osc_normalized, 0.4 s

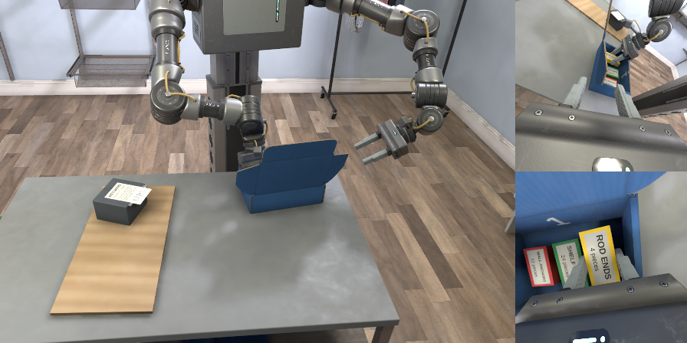R 451 -71 47, 38 5 -92, 4 -100 -4, 49. L 570 209 200, -18 -85 -49, -96 5 26, 52. Base. Camera 1484 -458 876, -77 28 -57, 32 95 4

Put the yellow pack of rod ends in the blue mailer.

[0.006, -0.004, -0.108, -0.046, 0.043, -0.056, 0.14, 0.000, 0.000, 0.000, 0.000, 0.000, 0.000, 0.05, 0.000, 0.000, 0.000]
